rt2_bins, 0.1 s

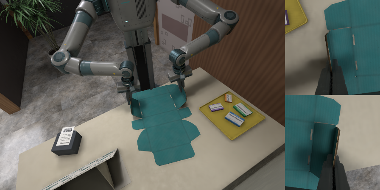R 545 -170 93, 0 -15 -99, 0 -99 15, 2. L 545 174 92, 0 15 -99, 0 -99 -15, 2. Base. Camera 1138 -107 790, -67 3 -74, 20 97 -14

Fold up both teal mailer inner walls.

0 128 136 131 129 129 128 255 128 120 131 128 128 128 255 128 128 128
